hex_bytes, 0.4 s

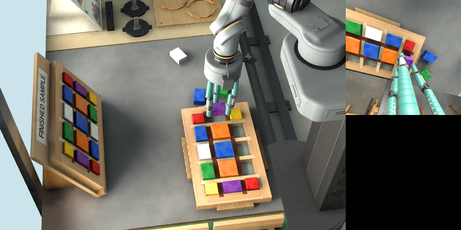R 101 1277 986, -5 100 -8, -92 -1 38, 48. Base. Camera 1351, -2 80 60, 100 2 0

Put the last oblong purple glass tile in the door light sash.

8067DA8417E87FC81CAB1800800800
